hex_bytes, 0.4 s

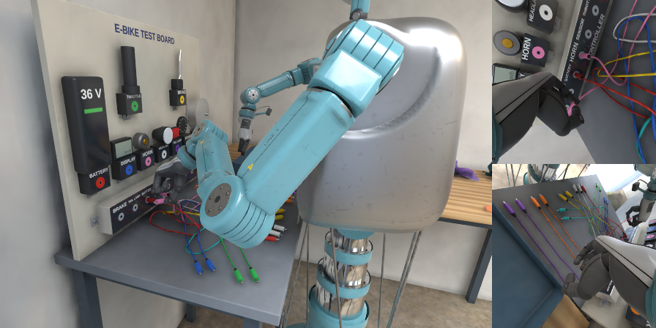R 3 299 1104, -8 94 33, -15 31 -94, 12, tips 17 28 106, 18 66 108, 6 43 74. L -207 331 670, -24 91 -35, 83 0 -56, 1, tips 18 -35 106, 18 -57 108, 6 -45 62. Base. Camera 429, 1 30 95, 100 -4 0

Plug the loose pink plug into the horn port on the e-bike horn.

800800800800800800DE580080080080080080080080080082477669F9727B6B16FEF800800800800800800800800800800800800
